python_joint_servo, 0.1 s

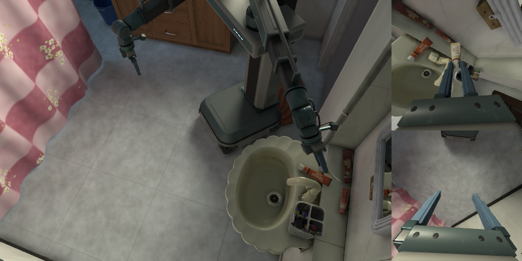R joints -17 107 126 0 -90 17, 656 15 1086, 0 0 -100, 0 100 0, 80. L joints 71 104 104 -23 -62 -72, 208 880 1131, -17 56 -81, 18 83 54, 17. Torso joints 835. Camera 730 1075 2167, -15 -47 -87, -90 43 -8
right.servo_j([-0.296, 0.107, 0.126, 0.000, -1.572, 0.296])
right.gripper.move(0.080)
left.servo_j([1.239, 0.104, 0.104, -0.406, -1.074, -1.261])
left.gripper.move(0.017)
torso.move(0.835)

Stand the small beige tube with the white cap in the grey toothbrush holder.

left.servo_j([1.270, 0.122, 0.122, -0.261, -1.036, -1.112])
left.gripper.move(0.012)
